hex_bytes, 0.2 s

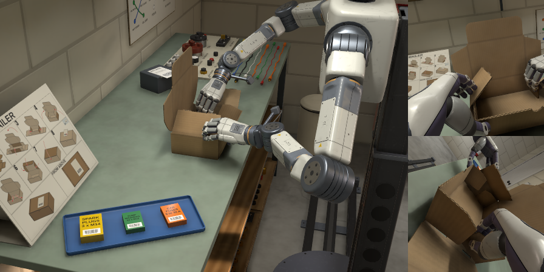R 22 825 1698, -35 93 -11, -23 -20 -95, 0, tips 15 41 124, 19 54 125, 4 51 125, -12 49 121, -27 50 109. L 58 778 1462, -38 69 62, 84 53 -8, 70, tips 15 -5 124, 21 -92 125, 4 -89 125, -13 -87 122, -27 -86 110. Base. Camera 1704, 1 47 88, 100 -1 0

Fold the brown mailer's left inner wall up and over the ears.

800800800800800800FFF8008008008008008008008008008008008008008008007FA7E680E86280083C67980577C8077F782280C8017F97FE80080D8007F68137FE800800800
